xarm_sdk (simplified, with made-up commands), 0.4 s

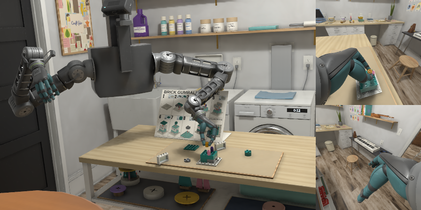R 380 -383 393, 11 41 -91, 97 -26 0, 96, tips 15 -12 123, 21 106 124, 4 106 125, -13 107 122. L 494 266 103, 41 -37 -84, -67 -74 0, 3, tips 15 -33 124, 16 -58 126, 7 -45 63, -10 -43 55. Base. Camera 1935 -416 645, -93 29 -21, 31 95 -7
right.set_servo_cartesian([379.8, -382.5, 392.9, -179.9, -24.8, 75.1])
right.set_gripper_position(850)
right.move_thumb(14.9, -12.1, 123.1)
right.move_index(21.1, 105.7, 124.2)
right.move_middle(4.0, 106.3, 125.3)
right.move_ring(-12.5, 106.7, 121.6)
left.set_servo_cartesian([493.7, 265.8, 103.0, 179.8, -33.2, -41.8])
left.set_gripper_position(31)
left.move_thumb(15.1, -33.2, 124.4)
left.move_index(15.7, -58.4, 125.6)
left.move_middle(6.6, -45.0, 62.5)
left.move_ring(-9.9, -42.9, 55.4)
base.move(0.0, 0.0, 0.0)

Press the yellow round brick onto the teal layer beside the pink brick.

right.set_servo_cartesian([380.1, -382.6, 392.8, -179.9, -24.8, 75.2])
left.set_servo_cartesian([491.2, 263.1, 98.3, 179.3, -33.1, -43.3])
left.set_gripper_position(0)
left.move_thumb(16.9, -48.2, 119.6)
left.move_index(18.4, -43.5, 119.8)
left.move_middle(6.6, -45.1, 63.1)
left.move_ring(-9.9, -42.1, 56.1)
base.move(0.0, -0.1, 0.0)
